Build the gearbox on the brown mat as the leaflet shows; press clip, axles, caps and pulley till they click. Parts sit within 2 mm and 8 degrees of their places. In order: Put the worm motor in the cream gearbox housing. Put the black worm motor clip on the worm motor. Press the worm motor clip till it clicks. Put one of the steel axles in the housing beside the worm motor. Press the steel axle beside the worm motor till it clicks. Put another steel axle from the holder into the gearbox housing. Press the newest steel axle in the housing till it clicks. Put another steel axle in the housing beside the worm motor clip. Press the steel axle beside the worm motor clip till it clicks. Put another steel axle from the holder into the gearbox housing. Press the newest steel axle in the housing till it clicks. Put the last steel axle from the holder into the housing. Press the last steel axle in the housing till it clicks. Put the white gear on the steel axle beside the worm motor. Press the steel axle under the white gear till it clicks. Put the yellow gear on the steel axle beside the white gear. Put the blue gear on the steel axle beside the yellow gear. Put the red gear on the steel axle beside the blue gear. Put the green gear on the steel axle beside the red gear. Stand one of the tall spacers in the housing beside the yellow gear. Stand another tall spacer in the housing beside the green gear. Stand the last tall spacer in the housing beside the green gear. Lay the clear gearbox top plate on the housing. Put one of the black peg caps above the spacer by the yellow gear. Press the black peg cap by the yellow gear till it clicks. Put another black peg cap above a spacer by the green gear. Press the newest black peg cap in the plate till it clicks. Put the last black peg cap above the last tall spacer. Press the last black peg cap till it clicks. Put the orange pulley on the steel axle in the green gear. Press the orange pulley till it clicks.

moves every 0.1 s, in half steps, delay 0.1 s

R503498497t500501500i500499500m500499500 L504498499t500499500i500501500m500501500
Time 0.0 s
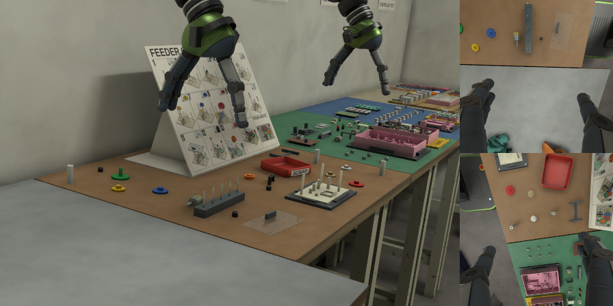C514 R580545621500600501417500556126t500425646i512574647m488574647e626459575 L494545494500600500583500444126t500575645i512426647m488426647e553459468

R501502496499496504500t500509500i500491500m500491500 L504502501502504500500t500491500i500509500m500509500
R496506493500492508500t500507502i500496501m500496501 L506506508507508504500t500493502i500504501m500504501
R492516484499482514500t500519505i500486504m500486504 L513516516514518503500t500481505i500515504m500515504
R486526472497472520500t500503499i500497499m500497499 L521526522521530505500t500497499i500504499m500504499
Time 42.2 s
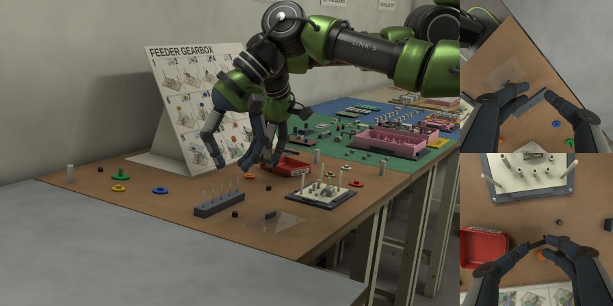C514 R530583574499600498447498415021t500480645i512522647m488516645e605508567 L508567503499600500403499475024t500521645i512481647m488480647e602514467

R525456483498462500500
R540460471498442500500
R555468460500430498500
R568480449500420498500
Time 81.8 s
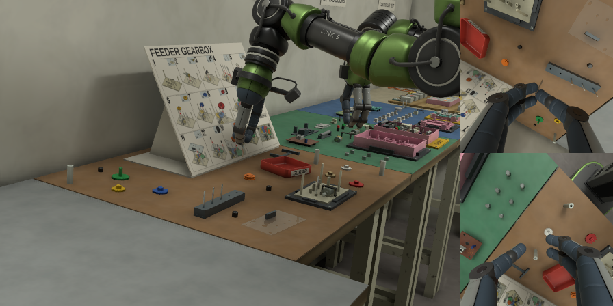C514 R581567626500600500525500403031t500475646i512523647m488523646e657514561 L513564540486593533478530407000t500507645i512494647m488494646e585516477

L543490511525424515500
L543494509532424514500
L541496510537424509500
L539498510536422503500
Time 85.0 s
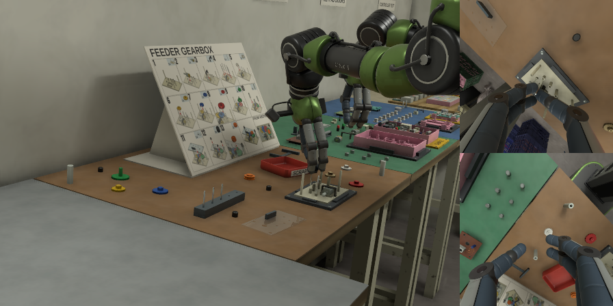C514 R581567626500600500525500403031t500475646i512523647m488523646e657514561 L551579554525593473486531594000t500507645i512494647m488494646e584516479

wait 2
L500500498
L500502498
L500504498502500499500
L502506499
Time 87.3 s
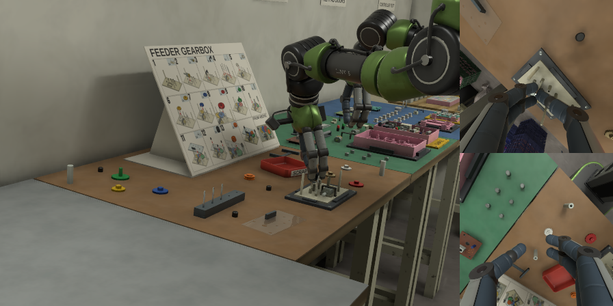C514 R581567626500600500525500403031t500475646i512523647m488523646e657514561 L551583554526593474485531594000t500507645i512494647m488494646e585516479

Lt500501500i500499500m500499500
Lt500503500i500498500m500497500
Lt500504500i500496500m500496500
Lt500504500
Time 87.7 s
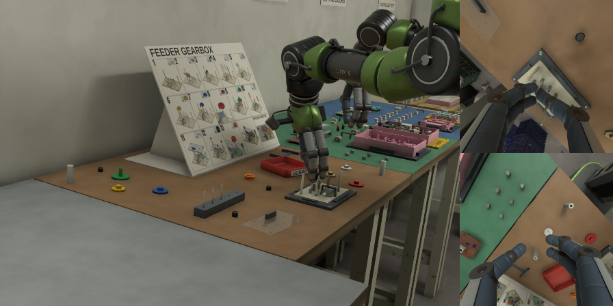C514 R581567626500600500525500403031t500475646i512523647m488523646e657514561 L551583554526593474485530594000t500509645i512492647m488493646e585516479

Li500496499m500497500
Li500497500m500498501
L500498498t500501500i500498500m500498501
L500492498505502503500t500501500
L501486496513504505500m500499500
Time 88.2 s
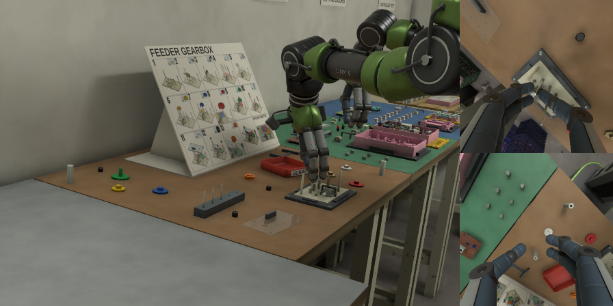C514 R581567626500600500525500403031t500475646i512523647m488523646e657514561 L551583554526593474485530594007t500512645i512488647m488489646e585516479

L504484493518506509500
L504482493522506510500
L504484491524506512500
L502486492524506510500
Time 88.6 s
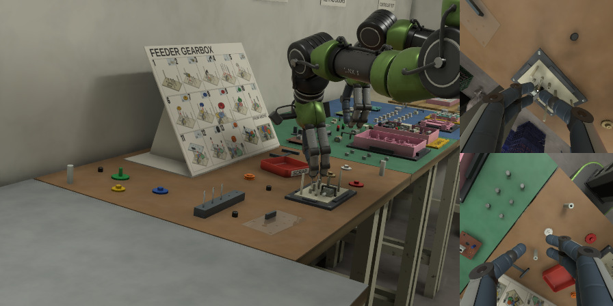C514 R581567626500600500525500403031t500475646i512523647m488523646e657514561 L552581553520596483487520597007t500513645i512488647m488488646e588516474

L500488492524508510500
L500490490524508510500
L501492488524508512500
L501492488524508512500
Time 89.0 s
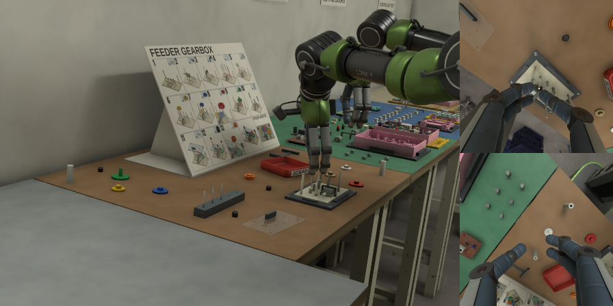C514 R581567626500600500525500403031t500475646i512523647m488523646e657514561 L551579552514599496490505599008t500513645i512488647m488488646e593515466

L500496485524508512500
L498498485526508511500
L498502485526508511500
L498502485528508513500
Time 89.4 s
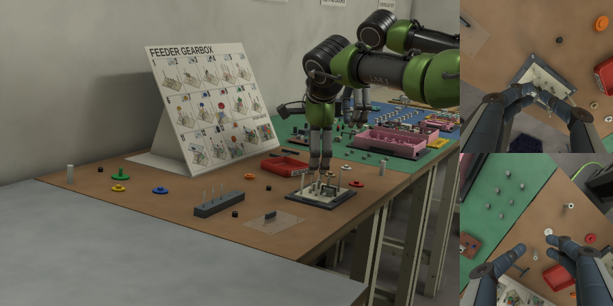C514 R581567626500600500525500403031t500475646i512523647m488523646e657514561 L551578551507599510495490599008t500513645i512488647m488488646e598514460

L499504487526508513500
L499506487522506512500
L500508494515504508500
L501510496
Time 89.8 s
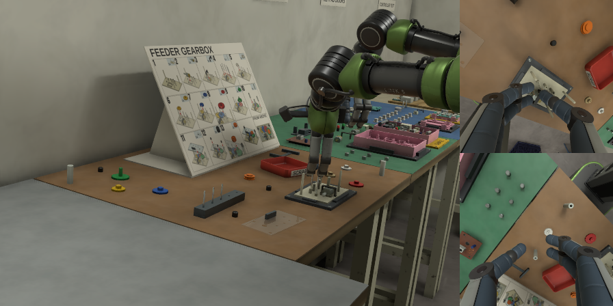C514 R581567626500600500525500403031t500475646i512523647m488523646e657514561 L550579549501597524500476597008t500513645i512488647m488488646e604512455

L502516499504502501500
L502522499
L503530497
L503538495
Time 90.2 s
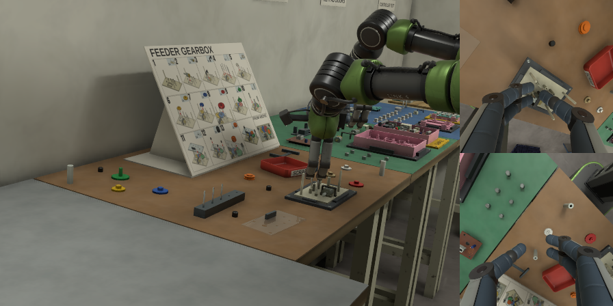C514 R581567626500600500525500403031t500475646i512523647m488523646e657514561 L550581549500596527502473596008t500513645i512488647m488488646e605511454

L506536493
L506536493t500501502
Lt500501503
hold
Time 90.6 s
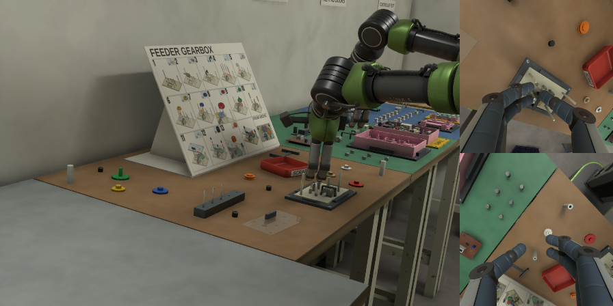C514 R582567625500600500525500403031t500475646i512523647m488523646e657514561 L550581549500596529502471596007t500513643i512488647m488488646e605511454

Lt500501504
hold
L504528493t500502503i500499500m500499500
L503516495t500503503
L503504497t500503503
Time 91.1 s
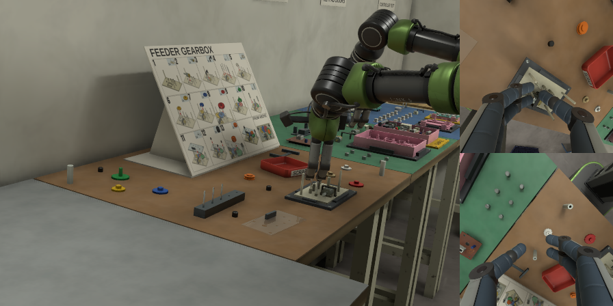C514 R582567625500600500525500403031t500475646i512523647m488523646e657514561 L550581549500596530502470596008t500513645i512488647m488488646e606511454

L502492499
L502480500
L502470500
L497462497t500500499
